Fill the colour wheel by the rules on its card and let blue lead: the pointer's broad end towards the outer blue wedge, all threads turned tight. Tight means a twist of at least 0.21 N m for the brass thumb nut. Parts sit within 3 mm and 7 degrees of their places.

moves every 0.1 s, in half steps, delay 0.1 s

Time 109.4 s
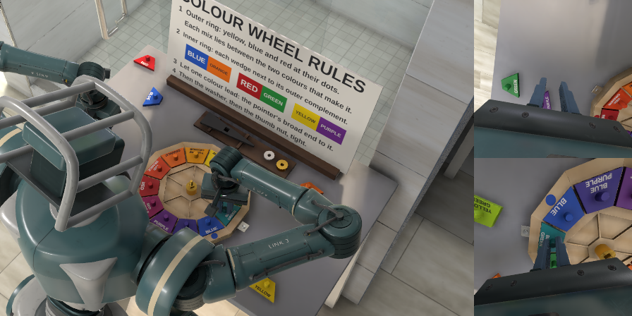C556 R507842442499600501401499516011e562771393 L426836496500600501591501458027e353764496

hold
hold
hold
R503490499
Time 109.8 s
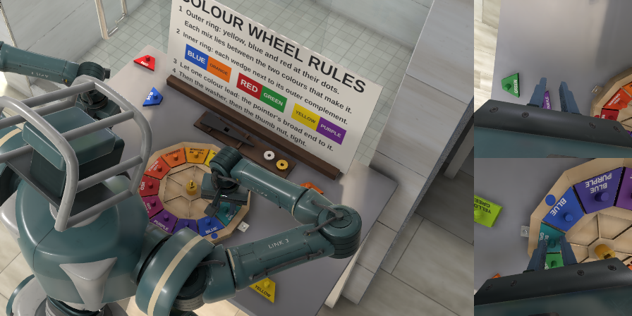C556 R507842442499600501401499516026e562771393 L426836496500600501591501458027e353764496

R503470499
R517460485500512500500
R544466459500530500500
R567476439500544500500e522490394
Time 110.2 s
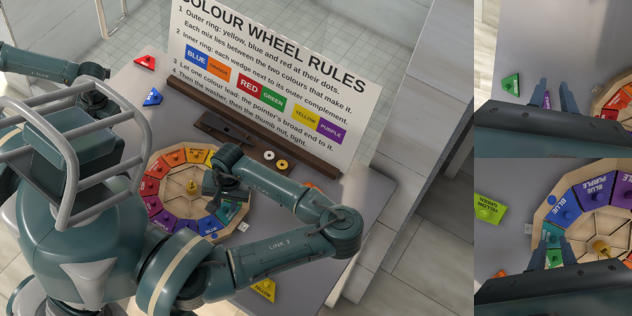C556 R508837440499600501402499519026e563768390 L426836496500600501591501458027e353764496

R577486426499552502500e517498372
R577498426499554502500e506508370
R572510430498550499500
R558518445498540499500
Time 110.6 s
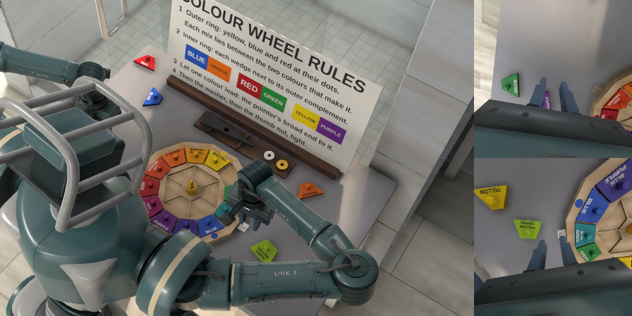C556 R524834426499600501415498553026e566768365 L426836496500600501591501458027e353764496

R537526465498526499500
R521526483498514499500
hold
hold
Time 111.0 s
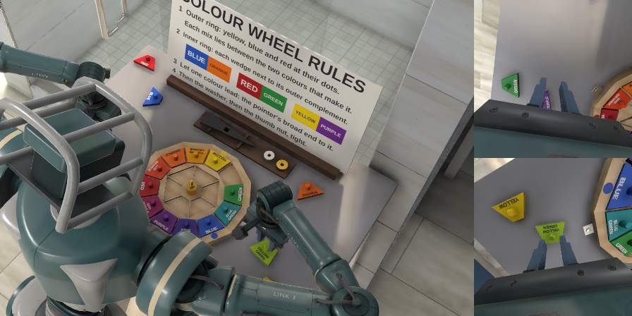C556 R533839418499600500428499570026e565772351 L426836496500600501591501458027e353764496

hold
R500522500
R500544500
R500540500
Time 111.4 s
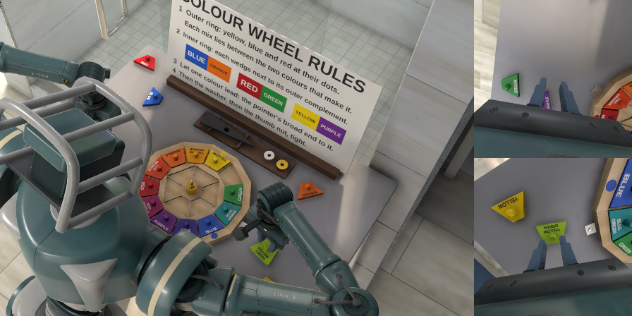C556 R533841418500600500429500570026e565773351 L426836496500600501591501458027e353764496

R500524500
R500510500
hold
R500504500500500500481
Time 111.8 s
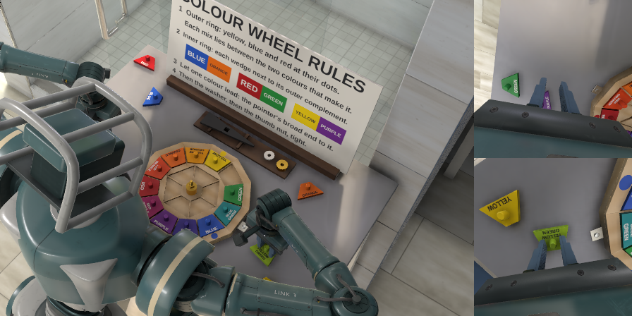C556 R533846417500600500429500570026e565774352 L426836496500600501591501458027e353764496

hold
hold
hold
hold
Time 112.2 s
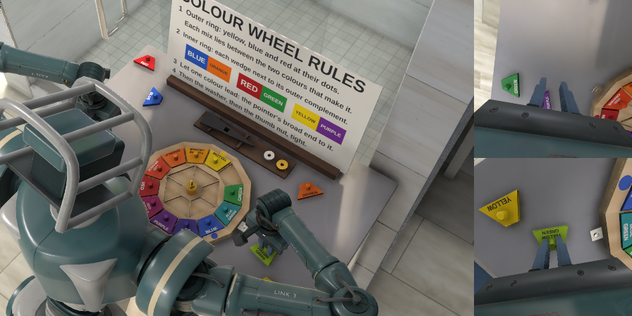C556 R533846418500600500429500570012e565774352 L426836496500600501591501458027e353764496

hold
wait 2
R497488505500490500500
R493474514499476502500
R488466526499460502500
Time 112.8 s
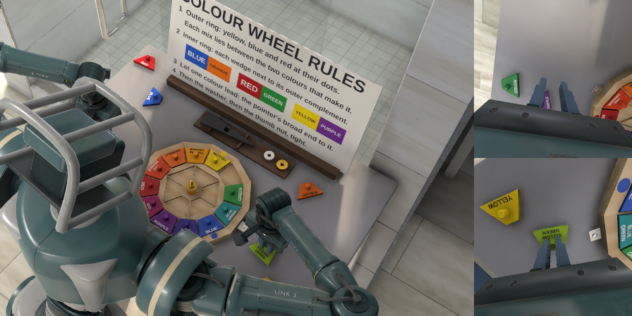C556 R532845418499600500425499566011e565774352 L426836496499600501591501458027e353764496

R485470531497448501500e506480542
R481472536497440501500e504478555
R481478540497436501500e504482555
R481482540500434500500e500486555
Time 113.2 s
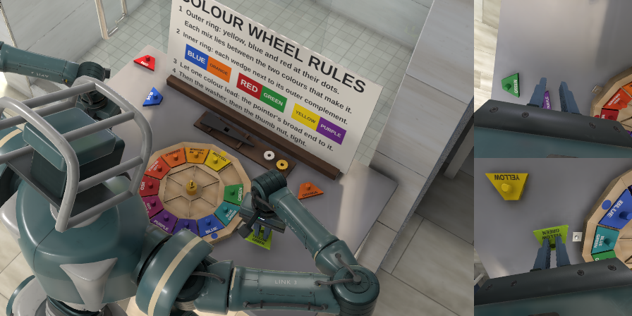C556 R529838425499600498405500532011e566770361 L426835496499600501591501458027e353764496

R481484540500434500500e497490555
R481484540498434499500e496490557
R481488540497434501500e493490558
R481490540497434501500e493488551
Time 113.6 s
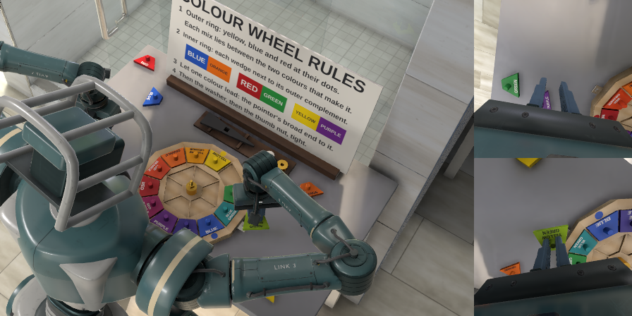C556 R525835434500600497401500484011e566768373 L426836496499600501591501458027e353763496

R483490541498434499500
R482492538498434499500
R483492541498434499500
R481496540498434499500
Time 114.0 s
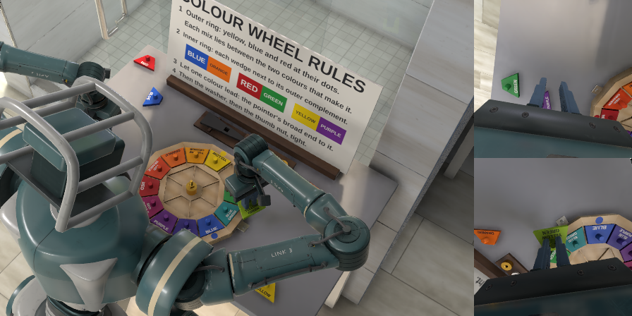C556 R521833442502600496421499439011e564766384 L426836496500600501591501458027e353764496

R481496540499432497500
R483496541501434498500
R483498541501434498500e483492541
R481500543499434497500
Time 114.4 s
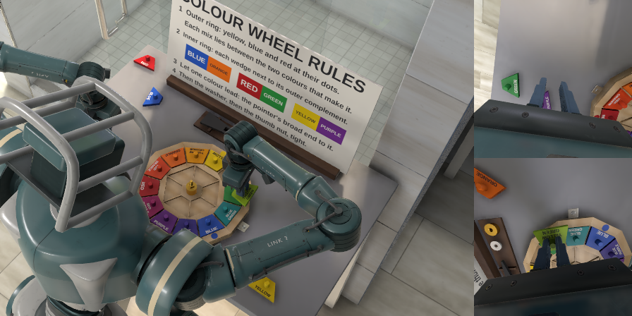C556 R517832451505600498459500409011e561766394 L426836496500600501591501458027e353764496

R481500543499434497500
R480504542499434497500
R481508540501434498500
R482512538501436498500
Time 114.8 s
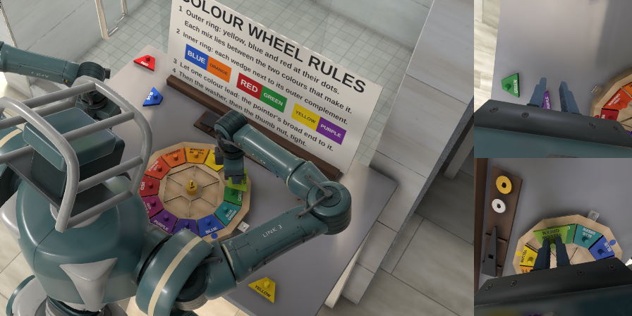C556 R513833460507600501507500400011e557765403 L426836496499600501591501458027e353764496

R484516535501444498500
R489522528500456500500
R492526519500470500500
R495518508500486500500
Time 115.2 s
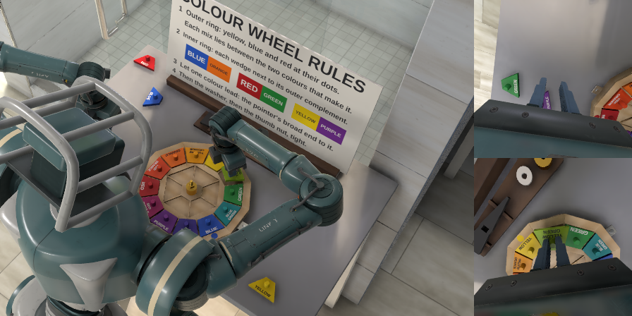C556 R510837467507600504543501410011e554768409 L426836496500600501591501458027e353764496

hold
R500500500500500500500
hold
R503502499
R501508498
R498514499499498502500
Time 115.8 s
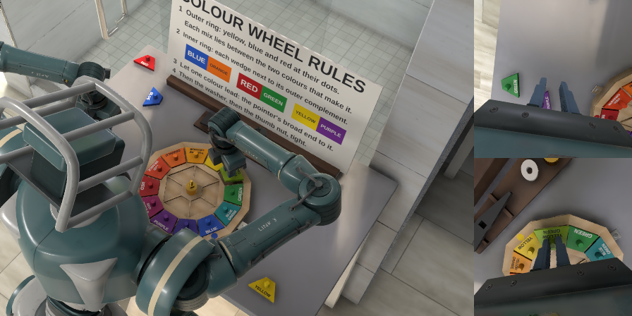C556 R510838468507600504547501412011e554769410 L426836496500600501591501458027e353764496

R498514499
R498510499
R493506496
R489502495
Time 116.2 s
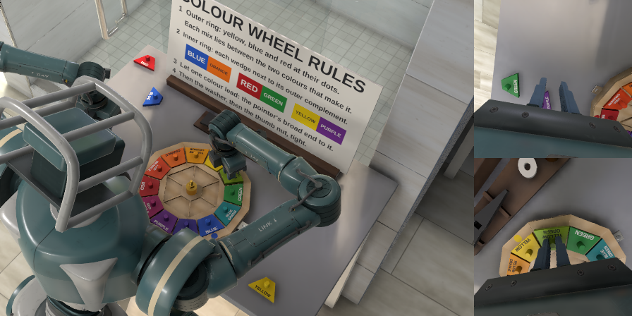C556 R510841468506600504547500412011e554770410 L426836496500600501591501458027e353764496

R494502498497500505500
R495504497495500511500
R497506498494502513500
R497506498495502511500
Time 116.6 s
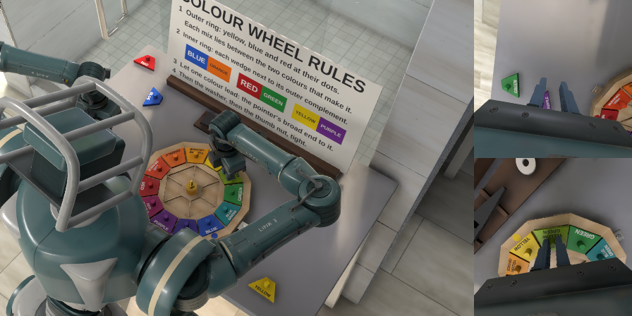C556 R509842467504600502548500412011e554771410 L426836496499600501591501458027e353764496

R497508498
R497508498497502505500
hold
hold
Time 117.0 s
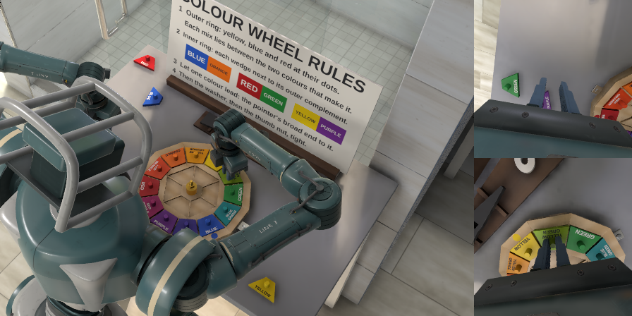C556 R509841467500600501548501412011e554772409 L426836496500600501591501458027e353764496

R497500498
R497490498499500502500
R502482501501494496500
R506480502503488488500
R505488503502490489500
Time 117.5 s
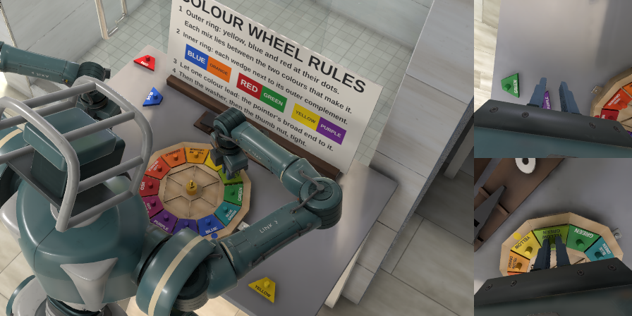C556 R509840467501600501549500413011e554771409 L426836496499600501591501458027e353764496

hold
R500498500501500498500
hold
hold
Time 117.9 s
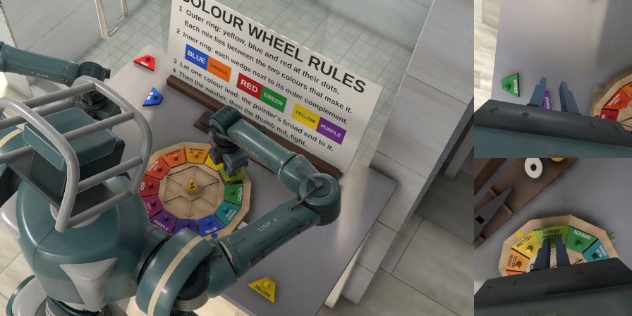C556 R510838468505600502553499415011e554769410 L426836496500600501591501458027e353764496

R502510501
R503518499
R501516498
R498510499
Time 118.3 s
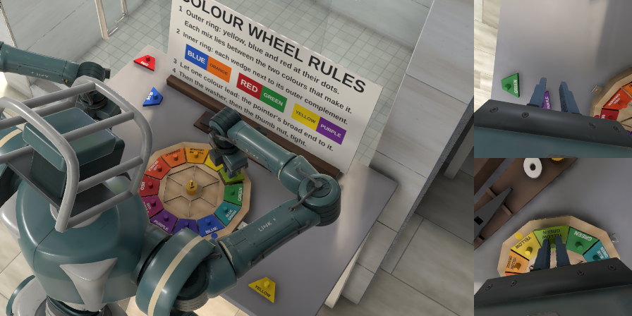C556 R510840468506600502553499415011e554770410 L426836496500600501591501458027e353764496

R492504497e499494502
R487502494
R491502496499500504500
R495504497495500511500
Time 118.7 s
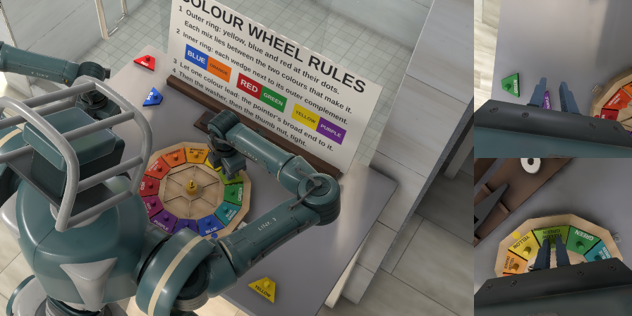C556 R509841467506600503553499415011e553770411 L426836496500600501591501458027e353764496

R497506498494500513500
R498508499493498510500
R498506499496498507500
R498504499
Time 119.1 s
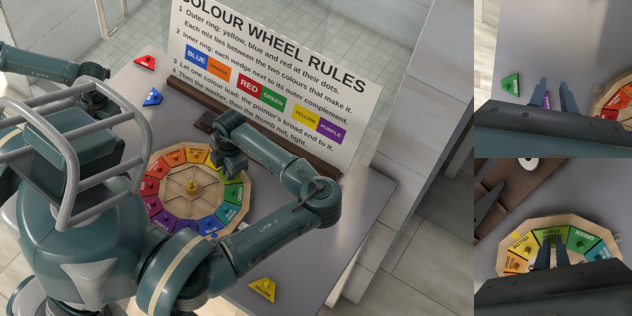C556 R509842467499600500552500415011e554772409 L426836496499600501591501458027e353764496

hold
hold
R498502499500500500515
hold
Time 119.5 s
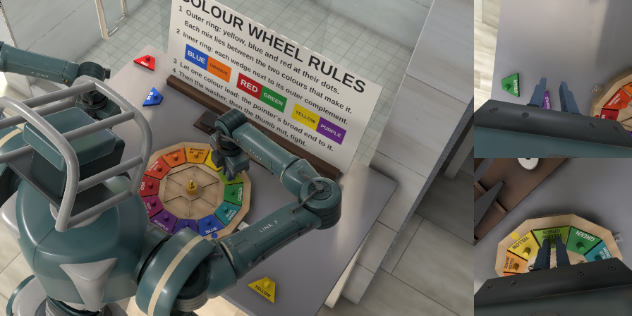C556 R509842467498600499553500415012e554772409 L426836496500600501591501458027e353764496

hold
hold
R500488500
R503468499
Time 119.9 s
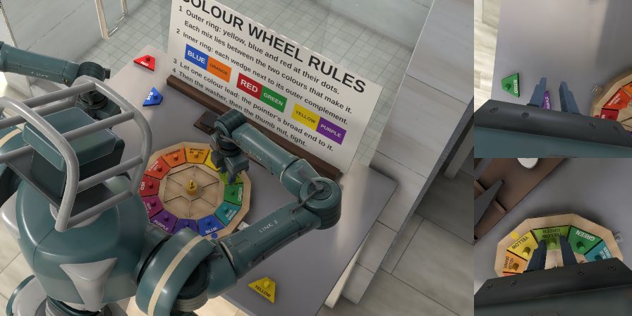C556 R509842467498600499553500415026e554772409 L426836496500600501591501458027e353764496

R526458498500502500500
R565462492500504500500
R598476490500506500500
R611488487500506500500
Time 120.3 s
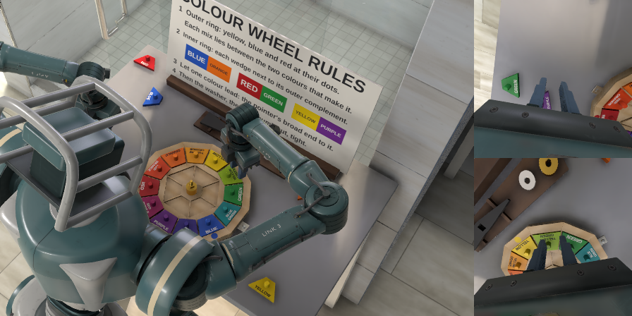C556 R518834466498600499551500414026e557769405 L426836496500600501591501458027e353764496

R618496489500508500500
R620502488498508499500
R616508488498506499500e514500461
R606514488501506498500
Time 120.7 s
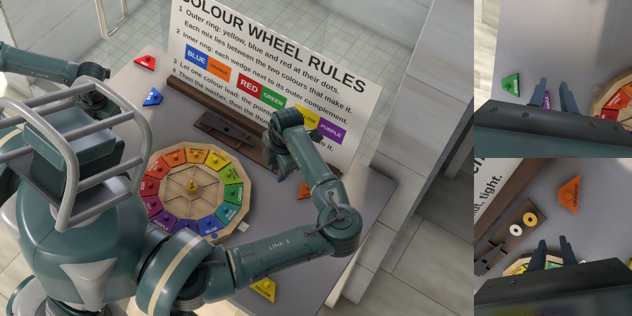C556 R543834463498600499546500411026e562770393 L426836496500600501591501458027e353764496

R588518491501506498500
R562524493
R535520497
R513510499
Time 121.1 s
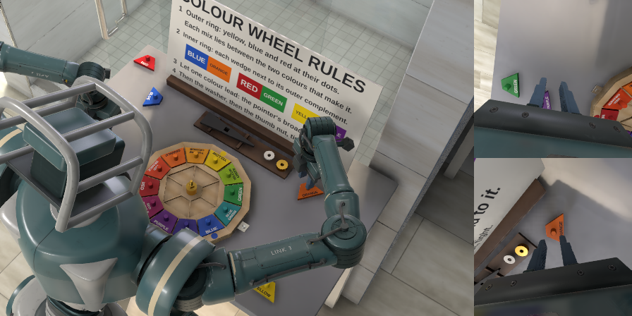C556 R559838461498600499544500410026e564771388 L426836496500600501591501458027e353764496

hold
R500500500500502500500
R500500500
hold
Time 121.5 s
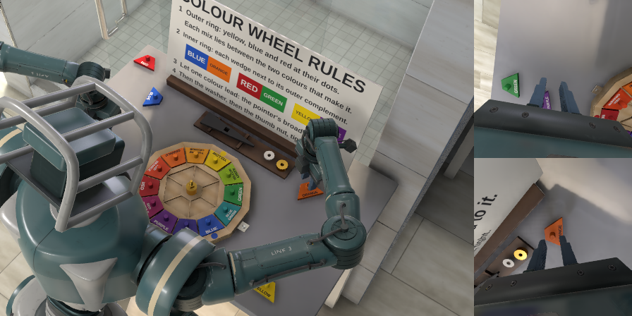C556 R560839461498600500543500410026e564772388 L426836496500600501591501458027e353764496

R499512502
R501536503
R501544503
R502532501
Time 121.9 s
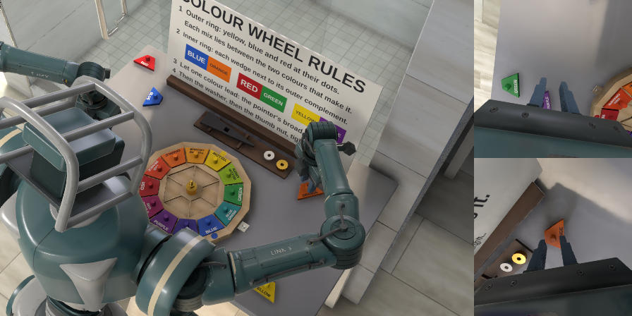C556 R560844462498600499543500410026e564773389 L426836496500600501591501458027e353764496

R500516500
hold
R500504500500500500481
R500502500
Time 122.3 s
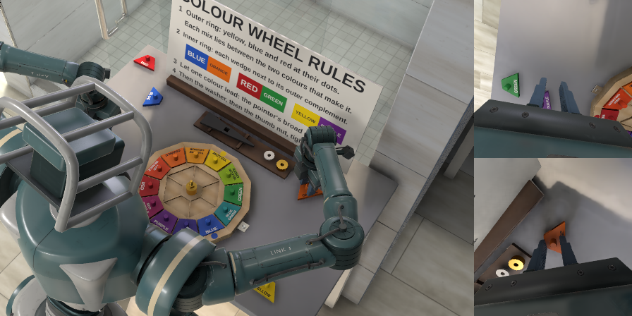C556 R560846462498600500543500410026e564775389 L426836496500600501591501458027e353764496

hold
hold
hold
hold
R491482499500498500500
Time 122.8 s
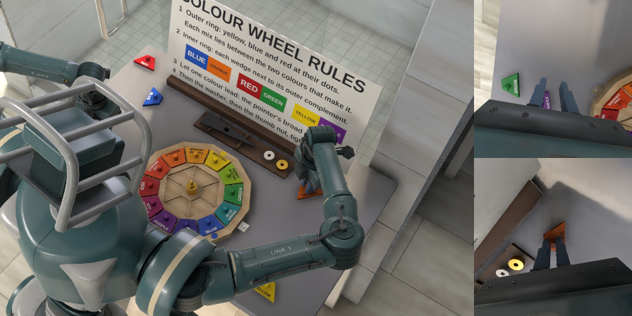C556 R560846462498600499543500410011e564775389 L426836496500600501591501458027e353764496

R477460495
R444450487498496499500
R410456477496494499500
R389464472496494499500
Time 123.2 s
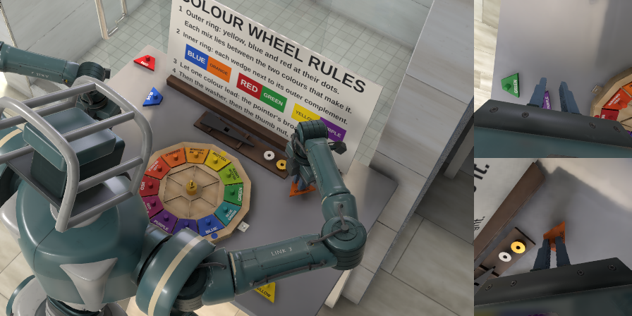C556 R552839460499600499545499411011e564772388 L426836496499600501591501458027e353764496

R377470472496494499500e493478517
R372478469496492499500e490474527
R371484468496492499500e484478539
R372492469496492499500e481492550
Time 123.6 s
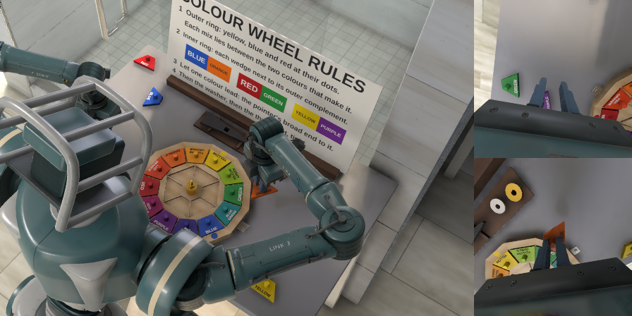C556 R526833453500600496550496413011e563767391 L426836496499600501591501458027e353764496

R371498470496492499500e470494567
R380508471496492499500
R393518473496492499500
R421526482
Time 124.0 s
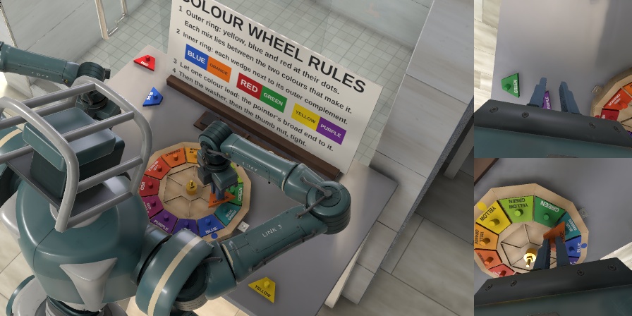C556 R500833447502600493555493417011e557766403 L426836496499600501591501458027e353764496

R450532489500498500500
R477522495500498500500
R494508498
hold
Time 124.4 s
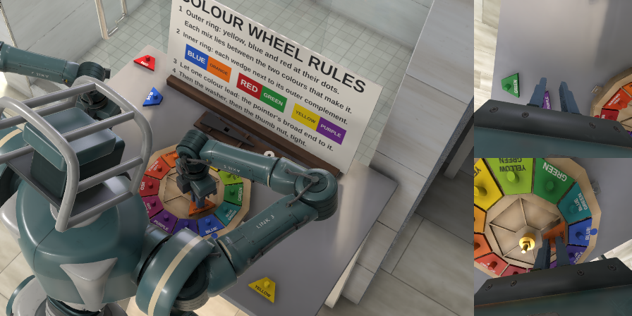C556 R490838445503600492557492418011e552768412 L426836496500600501591501458027e353764496

hold
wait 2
R502508501
R502516501
R500516500
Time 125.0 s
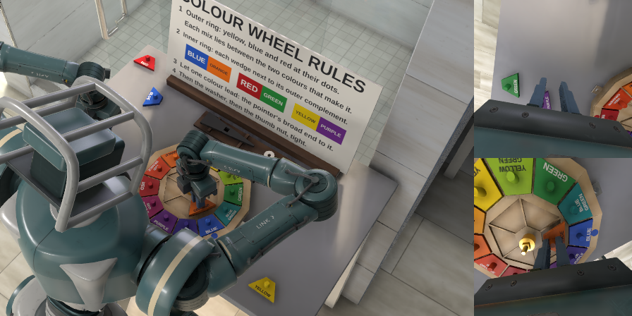C556 R491839445503600492557492418011e552769412 L426836496500600501591501458027e353764496

R499510502
R496504507
R495502511
R497502508505500503500
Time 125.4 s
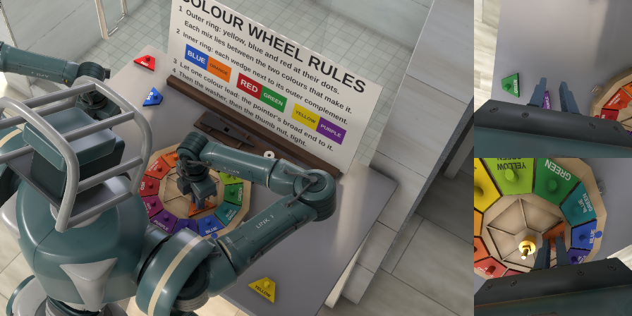C556 R490841446503600492556492418011e552770413 L426836496500600501591501458027e353764496

R499504502511500505500
R500506500513500506500
R499506497508500505500
R499504497505500503500
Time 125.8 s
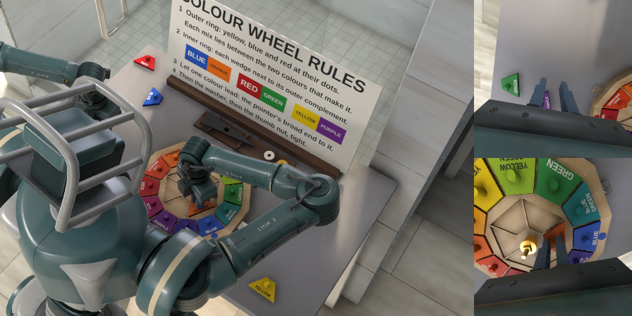C556 R490842446500600498557499418011e553771411 L426836496500600501591501458027e353764496

R499504497
hold
hold
R500500500500500500500
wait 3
R500500500500500500515
hold
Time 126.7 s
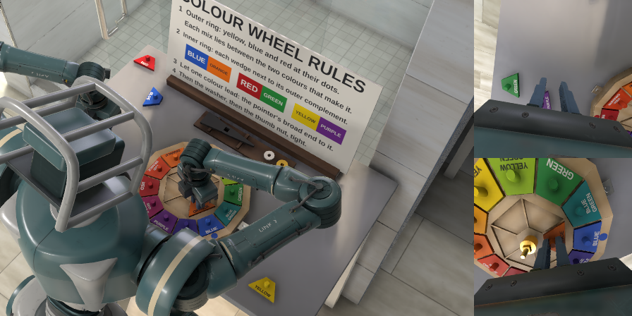C556 R490842446499600500557501418011e554771409 L426836496500600501591501458027e353764496

hold
hold
R501492498
R502474497
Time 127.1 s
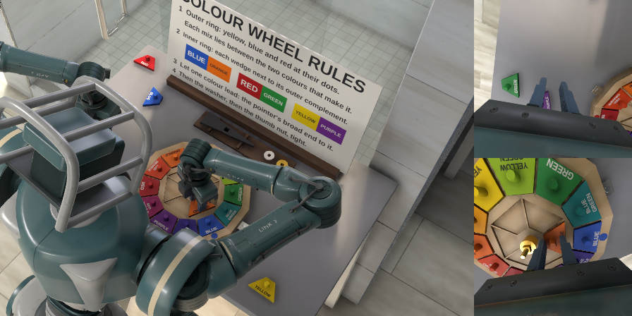C556 R490842446499600500557501417026e554771409 L426836496500600501591501458027e353764496

R511458483497502501500
R537458455495504504500
R559468429495506508500
R573480411493508510500
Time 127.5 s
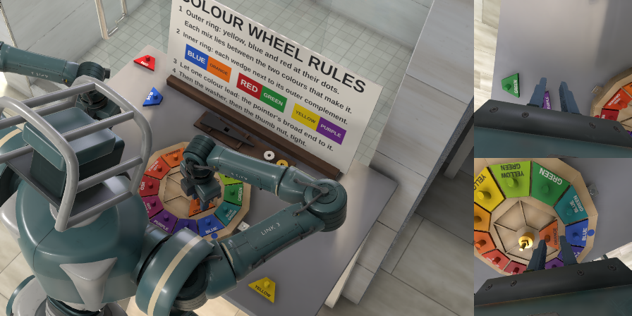C556 R493835442498600498555500417026e557768403 L426836496500600501591501458027e353764496

R577492405492508512500
R578500403492508512500
R581504402491508511500e508512328
R581508405491508511500
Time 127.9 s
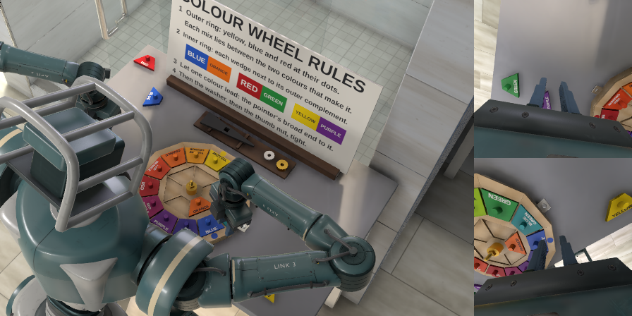C556 R509832422489599495550501414026e566770371 L426836496500600501591501458027e353764496

R578512407492508512500
R571518410493506510500
R559522421493506507500
R544524440494504506500
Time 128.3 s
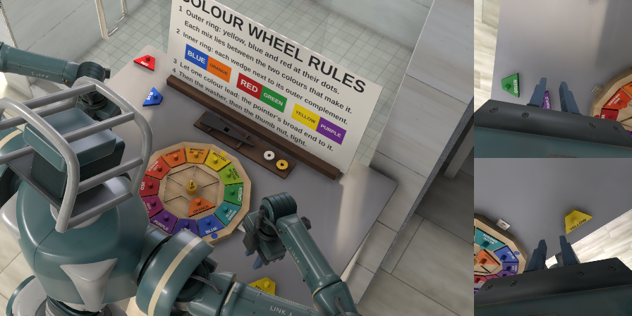C556 R525834403480598491545501411026e561775337 L426836496500600501591501458027e353764496

R529522464495502504500
R514514485
R505504496
hold
